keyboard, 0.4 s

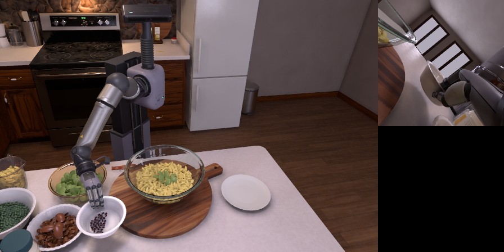R -272 724 647, 26 85 -46, 41 -53 -74, 0, tips 14 34 103, 18 43 106, 3 42 105, -10 46 101. Camera 827, 2 53 85, 100 -4 0

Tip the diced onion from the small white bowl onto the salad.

> d4 r75 w5 k1 q1
